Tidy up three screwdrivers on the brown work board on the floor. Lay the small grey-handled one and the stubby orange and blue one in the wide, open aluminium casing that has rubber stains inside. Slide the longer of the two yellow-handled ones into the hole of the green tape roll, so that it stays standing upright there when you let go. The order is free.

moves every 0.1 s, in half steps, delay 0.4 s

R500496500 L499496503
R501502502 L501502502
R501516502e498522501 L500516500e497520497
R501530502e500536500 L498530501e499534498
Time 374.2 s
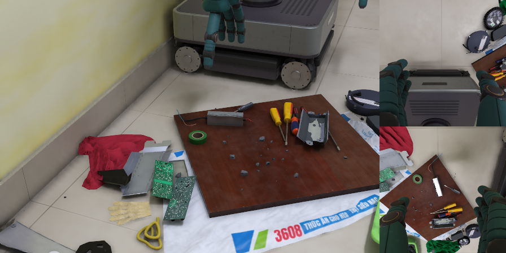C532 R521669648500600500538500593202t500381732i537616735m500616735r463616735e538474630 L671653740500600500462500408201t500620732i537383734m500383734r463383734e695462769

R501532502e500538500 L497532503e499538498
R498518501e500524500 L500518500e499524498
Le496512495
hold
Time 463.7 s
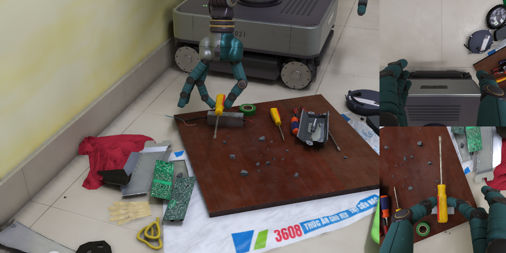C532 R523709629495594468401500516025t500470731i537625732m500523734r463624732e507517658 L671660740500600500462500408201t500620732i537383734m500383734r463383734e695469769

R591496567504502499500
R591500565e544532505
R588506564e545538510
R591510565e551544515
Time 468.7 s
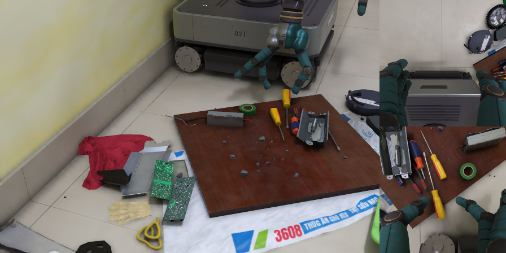C532 R578719671487596474411499545081t500444732i537664707m500553734r463664706e539540665 L671660740500600500462500408201t500620732i537383734m500383734r463383734e695468769

R467494483498534501500e472504511
R469494483498534501500e473504513
R467494483499534503500e477502512
R467494483498534501500e482500508
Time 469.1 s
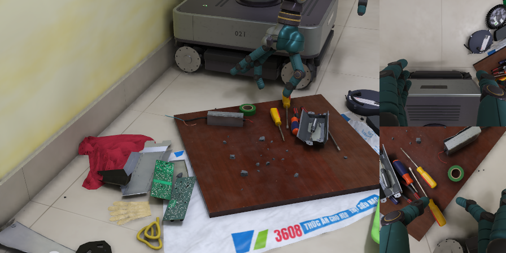C532 R571718668479595478427500568081t500444732i537664707m500553734r463664706e533540666 L671660740500600500462500408201t500620732i537383734m500383734r463383734e695468769

R467494483498534501500e491494497
R470496485498534501500e503490489
R472500486501534502500e503496495
R473502490501534502500e499504504
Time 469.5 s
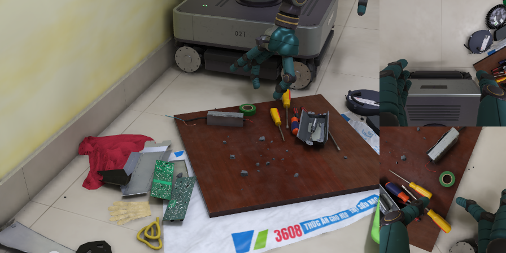C532 R562717664473595485450500587081t500444732i537664707m500553734r463664706e527540668 L671660740500600500462500408201t500620732i537383734m500383734r463383734e695468769

R476504491501534502500e506502500
R476506491499532503500e513498494
R475504489499532503500e508500498
R476504491500530500500
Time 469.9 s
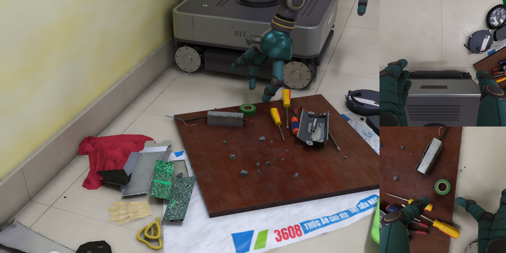C532 R557718661470595492473500596081t500444732i537664707m500553734r463664706e526539668 L671660740500600500462500408201t500620732i537383734m500383734r463383734e695468769

R480502492500528500500
R483502493499522503500
R488500496498514501500
R493498498500506500500
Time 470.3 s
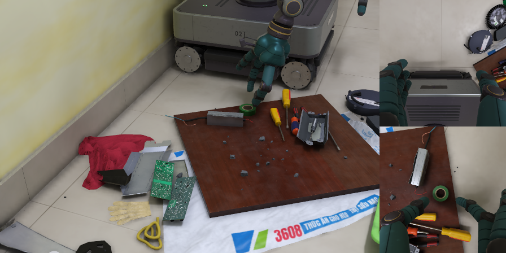C532 R551720659468595500499500600081t500444732i537664707m500553734r463664706e526539668 L671660740500600500462500408201t500620732i537383734m500383734r463383734e695468769

hold
hold
hold
R500508500m500499500
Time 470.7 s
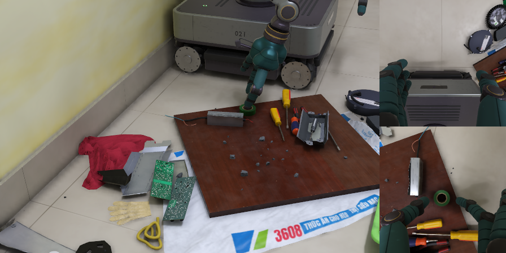C532 R548721659468595505514500599081t500444732i537664707m500553734r463664706e525540669 L671660740500600500462500408201t500620732i537383734m500383734r463383734e695468769

R498518501t500504499i500497502m500494499r500498502e527512504
R498524501t500502500i500499500m500498500r500499500e534512501
R497522499t500503500i500499500m500496500e532512502
R500520500t500509499i500494505m500488498r500496504
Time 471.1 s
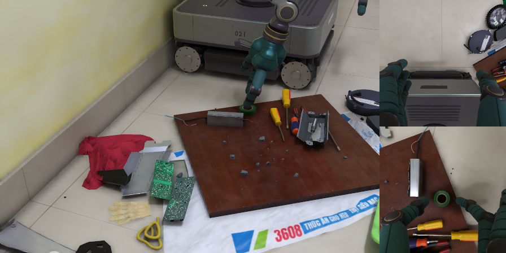C532 R548722658468594505514500599081t500444732i537664707m500553734r463664706e526540669 L671660740500600500462500408201t500620732i537383734m500383734r463383734e695468769

R500516500t500501500i500502499m500499500r500504496
R503516501m500502501r500505496
R500514500t500497501r500505495
R500512500
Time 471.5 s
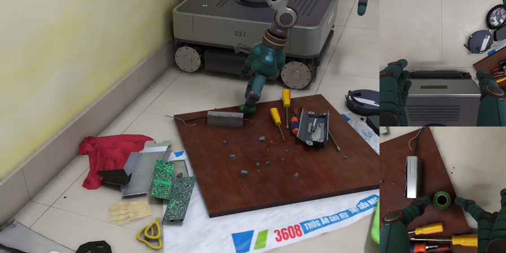C532 R547727658467594505514499599075t500446731i537662708m500549734r463658712e533543670 L671660740500600500462500408201t500620732i537383734m500383734r463383734e695469769

R500510500
R500506500m500501500
hold
hold
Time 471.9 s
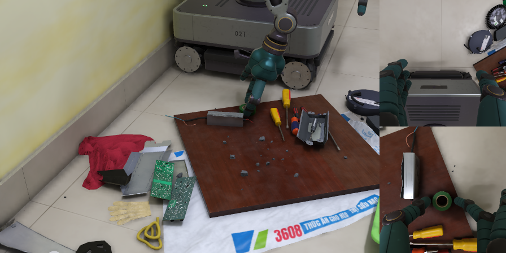C532 R547731658467594505514499599073t500448732i537664707m500549735r463663708e537547673 L671660740500600500462500408201t500620732i537383734m500383734r463383734e695468769

R499500503t500502500m500497500
Rt500504500m500495500e510500497
R500498500
R500498500
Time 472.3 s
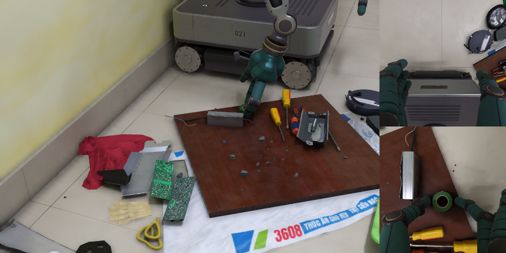C532 R547732658467594504514500599073t500449731i537664707m500549734r463664707e537547673 L671660740500600500462500408201t500620732i537383734m500383734r463383734e695469769

Rt500504500m500495500
Rt500504500m500496500
Rt500504500m500496500
Rt500504500m500496500
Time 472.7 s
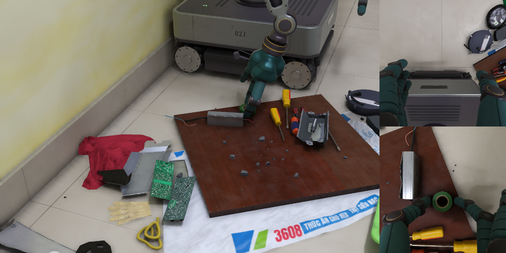C532 R547732658467594504513500599067t500450732i537664707m500546734r463664707e537546672 L671660740500600500462500408201t500620732i537383734m500383734r463383734e695469769

Rt500504500m500496500
Rt500504500m500496500
Rt500500501m500499500
Rt500503499i500498502m500496499r500498502
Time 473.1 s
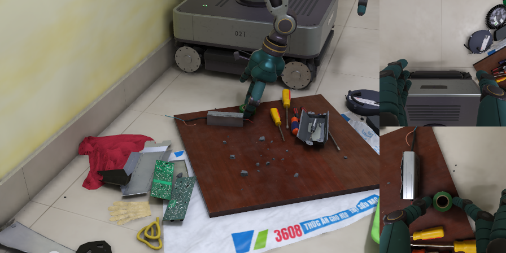C532 R547732658467594504513501599060t500453732i537664707m500541734r463664707e537546672 L671660740500600500462500408201t500620732i537383734m500383734r463383734e695468769

Rt500505499i500493506m500492498r500492507
Rt500507498i500490508m500491497r500490508
Rt500507499i500489509m500491498r500490508
Ri500490508r500490508
Ri500490507r500490507
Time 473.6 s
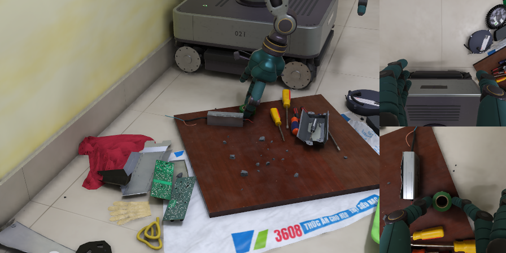C532 R547732658467594504513501599057t500453732i537662708m500538734r463662709e537546672 L671660740500600500462500408201t500620732i537383734m500383734r463383734e695469769

Ri500489507r500489507
R499492504i500489507r500489507
R499482504t500507499i500489507r500489506
R497468499500494500500i500489506m500491498r500489506
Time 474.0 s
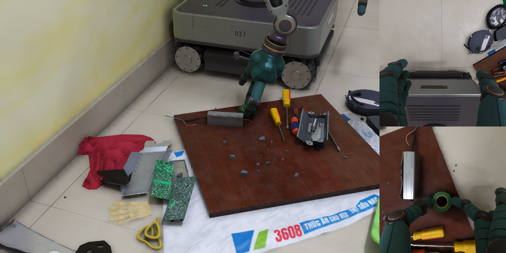C532 R547732658467594504513501599056t500454732i537649719m500538734r463649719e537546672 L671660740500600500462500408201t500620732i537383734m500383734r463383734e695469769

R495456497500488500500i500491505r500489506
R489442493502480499500i500494503r500489505
R482430491503474501500i500494503r500492504
R477432487503468501500
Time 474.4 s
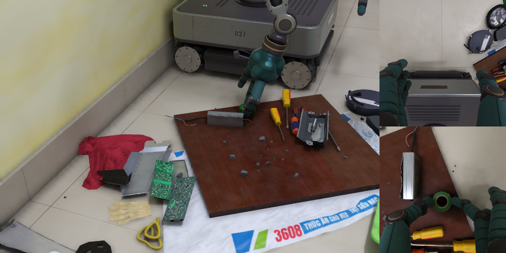C532 R547730658467594504513500599055t500454732i537638726m500538734r463637726e535544670 L671660740500600500462500408201t500620732i537383734m500383734r463383734e695468769

R471444482503464501500
R462466473503464501500i500497501
R457486466503466501500
R457498464503466501500
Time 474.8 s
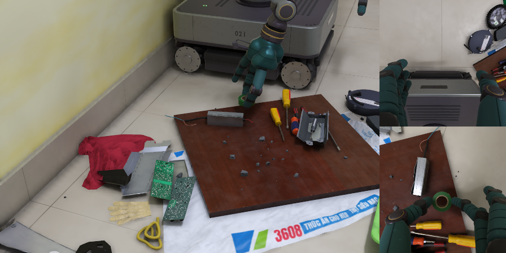C532 R544715656468595496491501600055t500455732i537628731m500538734r463625732e526531660 L671660740500600500462500408201t500620732i537383734m500383734r463383734e695468769

R456498462503466501500
R456498462500464500500
R456498462500464500500
R456498462500464500500
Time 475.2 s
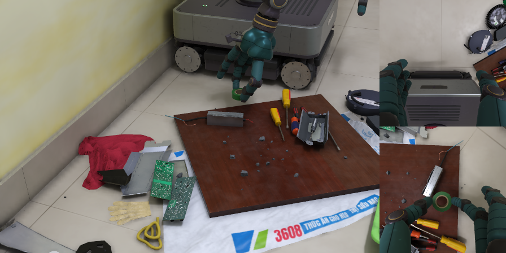C532 R536712648469594488464500593055t500455732i537625732m500538734r463625732e524525655 L671660740500600500462500408201t500620732i537383734m500383734r463383734e695468769

R456498462500464500500
R455500464500466500500
R454500462497466499500
R456498462497464499500
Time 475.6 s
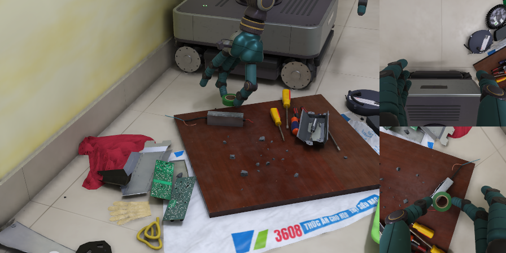C532 R527712640473594481442499582055t500455732i537625732m500538734r463624732e522522654 L671660740500600500462500408201t500620732i537383734m500383734r463383734e695468769

R454498462498464501500
R456498462500464500500
R453502461499466498500
R453516459499470498500
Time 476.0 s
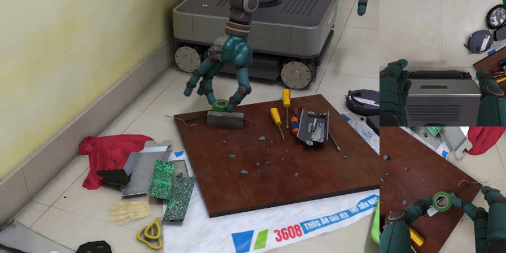C532 R517713631480594474420499560055t500455732i537625732m500538734r463624732e518521655 L671660740500600500462500408201t500620732i537383734m500383734r463383734e695468769

R458534461497476499500
R466544473497488499500
R477544482
R485542486496500501500
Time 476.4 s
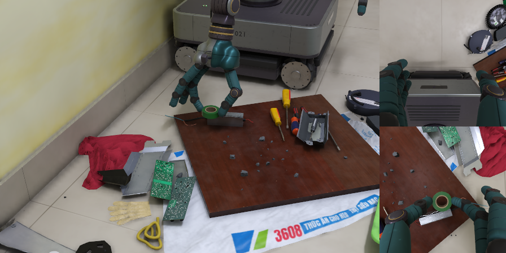C532 R507716621487595470407499536055t500455732i537625732m500538734r463624732e513523659 L671660740500600500462500408201t500620732i537383734m500383734r463383734e695468769

R491538490
R495528497
R498516501
R500506500
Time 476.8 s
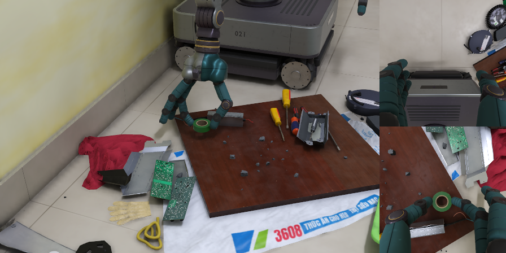C532 R502725616490595470405500530055t500455732i537625732m500538734r463624732e515536670 L671660740500600500462500408201t500620732i537383734m500383734r463383734e695469769

R503500501498502501500
hold
hold
R500496500498500501500
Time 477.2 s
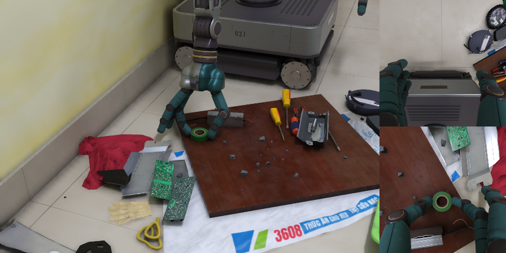C532 R501732615490595469405500530055t500455732i537625732m500538734r463624732e519543676 L671660740500600500462500408201t500620732i537383734m500383734r463383734e695469769

hold
Rt500505499i500499500m500493499
Rt500502500i500499500m500498500
Rt500499500i500501500m500501500
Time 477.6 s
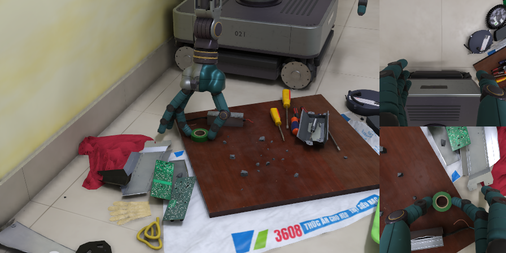C532 R501732615490594468405500531055t500455732i537625732m500538734r463624732e519543676 L671660740500600500462500408201t500620732i537383734m500383734r463383734e695469769

Rt500498500i500501500
Rt500498500m500501500
Rt500497500m500502500
Rt500495500i500507497m500506500r500507497
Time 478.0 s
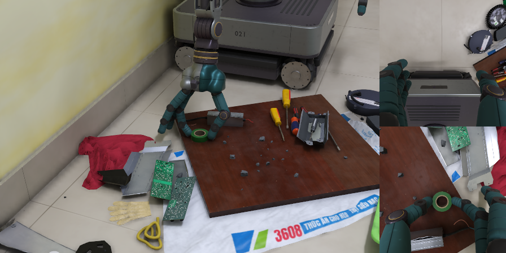C532 R501732615489594468405500530058t500454732i537625732m500540735r463624732e519543676 L671660740500600500462500408201t500620732i537383734m500383734r463383734e695469769

Rt500494500i500522488m500507500r500522488
Ri500527484m500505500r500522488
Rt500496500i500526482r500522486
Rt500499500i500517487r500520485
R501486502t500501500i500512490r500516487
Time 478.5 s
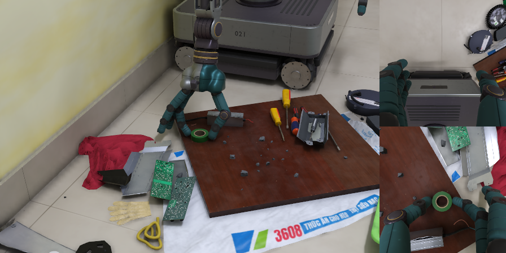C532 R501732615489594468405500531067t500450732i537633729m500545735r463632729e519544676 L671660740500600500462500408201t500620732i537383734m500383734r463383734e695469769

R501474504t500501500i500508493m500499500r500512490
R501468504t500503500i500502498m500495499r500503498
R502470506t500502500i500503498m500500499r500503498
R502472506t500503500m500501500
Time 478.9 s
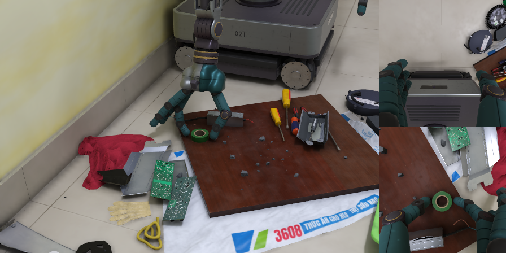C532 R501730615489594468405500531071t500447732i537661710m500547735r463660710e519542675 L671660740500600500462500408201t500620732i537383734m500383734r463383734e695469769

R499474504
R501482502
hold
hold
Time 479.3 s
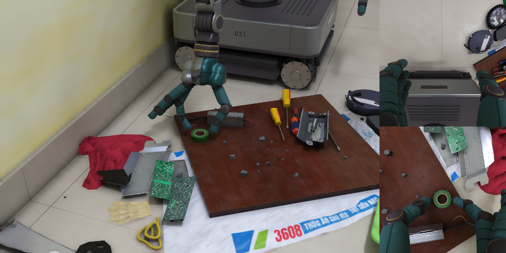C532 R501725617489594468405499531068t500449732i537665706m500545734r463664707e514534669 L671660740500600500462500408201t500620732i537383734m500383734r463383734e695469769

hold
R511476509504498499500t500503500m500497500
R527456518508496498500t500508500m500495500
R547444529510496497500t500505500m500495500
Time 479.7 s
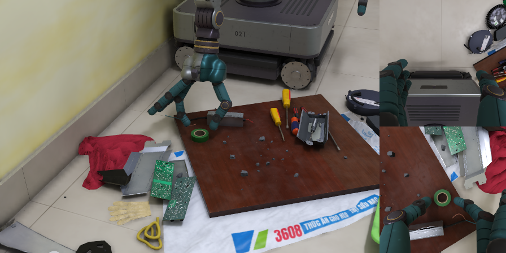C532 R502723617489594468405500531068t500450732i537665706m500546735r463665706e512532667 L671660740500600500462500408201t500620732i537383734m500383734r463383734e695469769

R564444540513496496500t500505500m500495500
R579458548513494496500t500505500m500495500
R590478550513494496500t500502499i500499500m500497499r500499500
R596496555512496498500t500508498i500496504m500489497r500496504
